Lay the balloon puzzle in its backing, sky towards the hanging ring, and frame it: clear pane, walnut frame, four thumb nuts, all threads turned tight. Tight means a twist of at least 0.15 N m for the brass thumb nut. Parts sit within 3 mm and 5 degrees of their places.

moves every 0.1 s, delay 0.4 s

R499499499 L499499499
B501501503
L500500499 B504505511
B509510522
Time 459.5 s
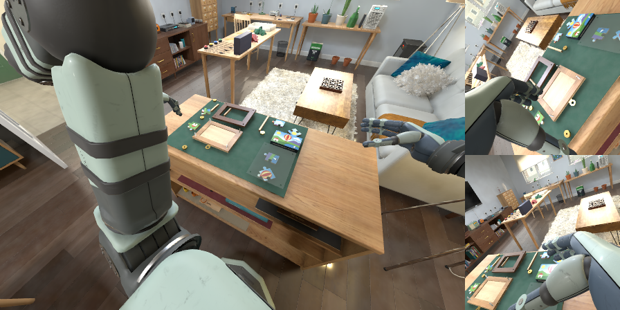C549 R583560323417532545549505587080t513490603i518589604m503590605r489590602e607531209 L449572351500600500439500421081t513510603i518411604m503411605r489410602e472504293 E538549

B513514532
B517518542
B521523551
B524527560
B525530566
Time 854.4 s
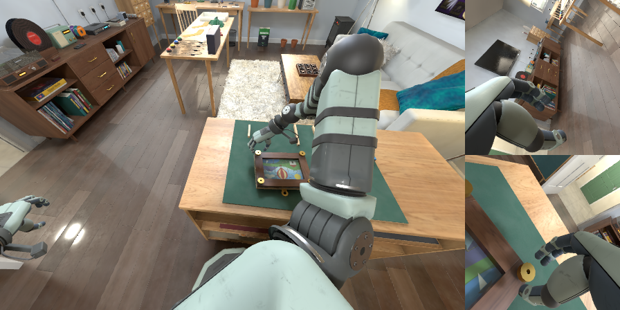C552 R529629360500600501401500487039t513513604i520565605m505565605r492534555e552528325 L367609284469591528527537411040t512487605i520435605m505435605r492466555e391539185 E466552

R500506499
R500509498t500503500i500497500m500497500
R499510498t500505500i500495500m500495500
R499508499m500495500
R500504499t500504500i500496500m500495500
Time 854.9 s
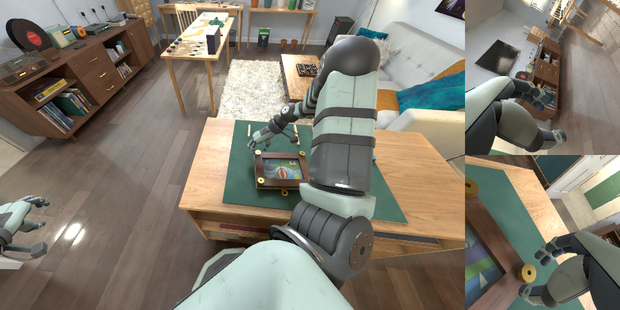C552 R529630360500600500401500486039t513513604i520565605m505565605r492534555e552529326 L367609284469591528527537411040t512487605i520435605m505435605r492466555e391539186 E466552

Rt500503500i500496500m500495500
Rt500503500i500496500m500495500
Rt500503500i500496500m500495500
Rt500503500i500496500m500495500
Rt500504500i500496500m500499500
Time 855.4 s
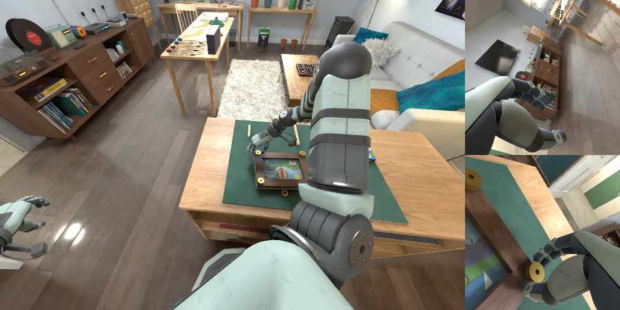C552 R529634360500600500401500486028t513518604i520560605m505559605r492534555e552532327 L367609284469591528527537411040t512487605i520435605m505435605r492466555e391539186 E466552

Rt500499500i500495500
Rt500501500i500499500m500498499
R501500500500510500500t500506499i500498499m500495498r500500499
R501500500500532500500t501510498i499497499m500494498r500500497
R501499499501549500500
R501499499501554500500t501509498i499496499
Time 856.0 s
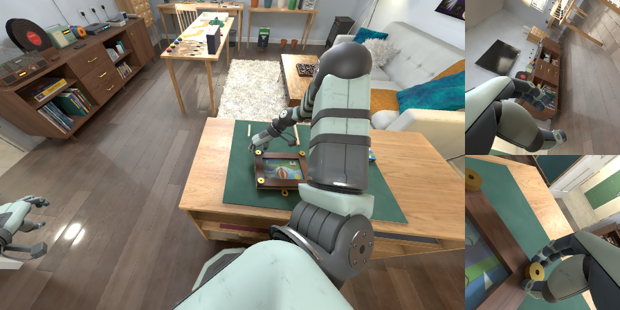C552 R529634360500600500401500486022t513520604i520554606m505555606r492534555e552532328 L367609284469591528527537411040t512487605i520435605m505435605r492466555e391539186 E466552

R500500499500554500500t501509498i499495498m499494498r500500498
R500500500500554500500t501510498i499494498m499493498r500500498
R500500499501552500500t502512497m500492497r500500498e466487491
R500499499501545500500r500500498
R500499499501540500500m500493498r500500498
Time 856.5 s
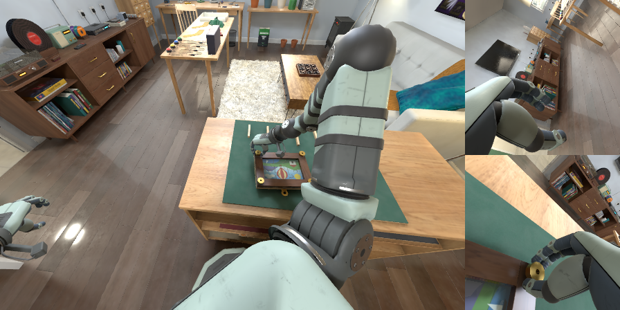C552 R529634360500600500417500555019t512522604i520554605m506554605r492534552e553525322 L367609284469591528527537411040t512487605i520435605m505435605r492466555e390539186 E466552

R500500499500538500500i499494498r500501498
R500500499500537500500m499493497
R500500499500538500500r500501499
R500501499500543500500r500501499
R500501499500549500500
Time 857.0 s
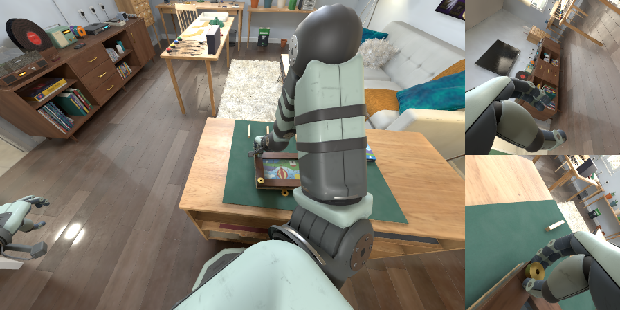C552 R529634360500600500488500599019t513522604i520554605m505554606r492534549e533519317 L367609284469591528527537411040t512487605i520435605m505435605r492466555e391539186 E466552

R499500500500553500500
R499500500500555500500
R500501500500556500500
R500501500500556501500
R499500500500555501500
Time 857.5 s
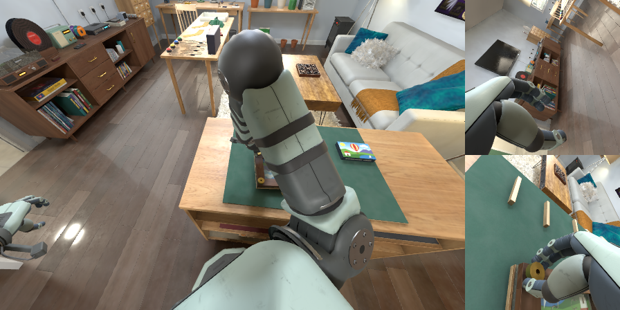C552 R529634360500600500564500577019t513522604i520554605m505554605r492535547e507523309 L367609284469591528528537411040t512487605i520435605m505435605r492466555e391539186 E466552

R499500500500555501500
R499500500500555501500
R499500500499554501500r499501499
R499500500499541501500t501505499i500497499m500496499r500501500
R499500500499519501500t500499500i500499500m500499500r500499500
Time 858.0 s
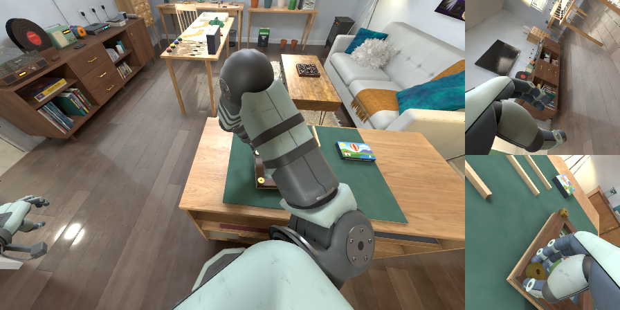C552 R529634360500600501599500485019t512523604i520554605m505554605r492535547e507531316 L367609284469591529527537411040t512487605i520435605m505435605r492466555e391539186 E466552

Ri500501500m500501500r501499501
hold
Rt501499500i500501500m500501500
Rt500498500i499501500m500501500
Rt500495500i499505500m500505500
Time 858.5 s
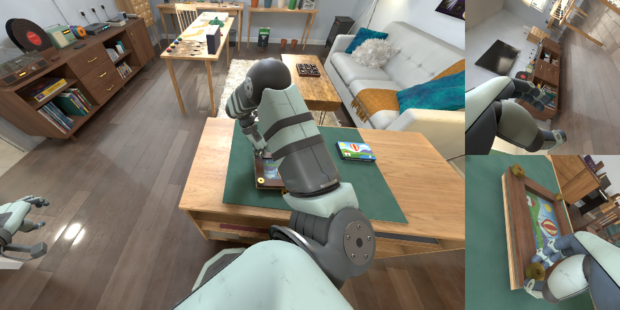C552 R529634360501600500567500426020t512522604i520555605m505555606r492536547e518538327 L367609284469591528527537411040t512487605i520435605m505435605r492466555e391539185 E466552

Rt500492500i499509499m500511499r499499504
Rt500494500i500510499m500511499
Ri500505500r499499505
Rm500501500r500500504
Ri500499501m501498501r500500503
Rr500500502
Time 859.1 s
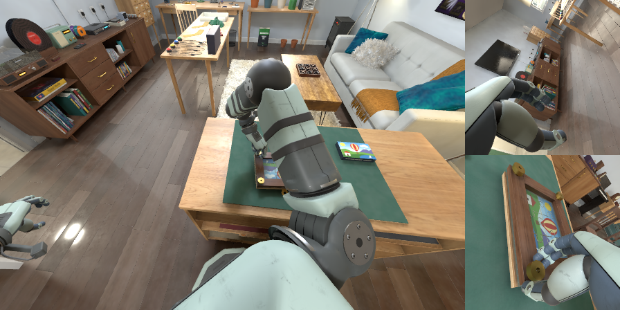C552 R529634360500600500568500426031t512517604i520561605m505561605r492535548e518538327 L367609284469591528527537411040t512487605i520435605m505435605r492466555e391539185 E466552

Rt501500500
Rm500499500
Rm500499500
hold
R501494499
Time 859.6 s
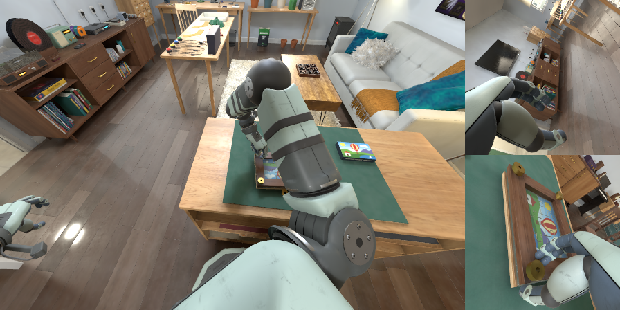C552 R529634360500600500567500426039t512514604i520565606m506566606r491534555e519538327 L367609284469591528527537411040t512487605i520435605m505435605r492466555e391539186 E466552

R501485499
R501479499501496500500
R502478499501490500500
R501482499500483500500
R501488500499477500500
R501492500500475500500
R501493500500475500500
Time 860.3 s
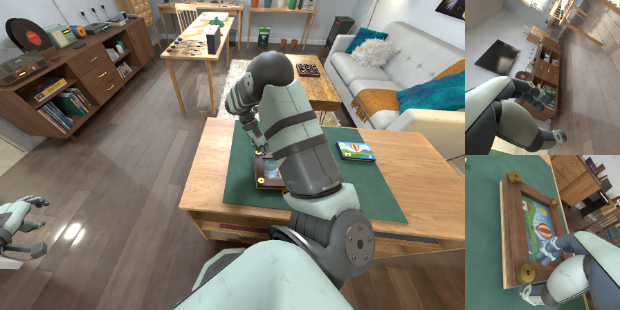C552 R529628360500600501571500429039t513514604i520565606m506565606r491534555e518534325 L367609284469591528527537411040t512487605i520435605m505435605r492466555e391539185 E466552

R501493499500475500500
R501494499500475500500
R501495499500481500500
hold
R501500500500498500500
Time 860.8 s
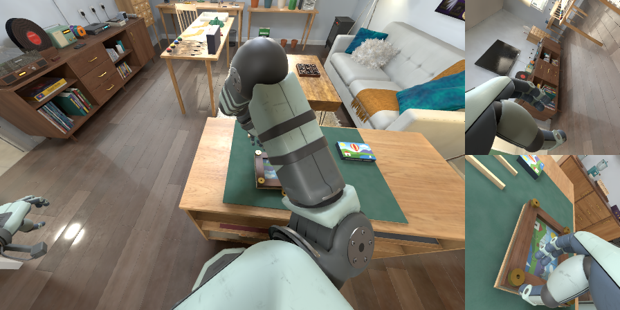C552 R529622360500600500594500466039t513514604i520565606m506565606r491534555e512527316 L367609284469591528528537411040t512487605i520435605m505435605r492466555e391539185 E466552

hold
hold
hold
B500499499
B498496490
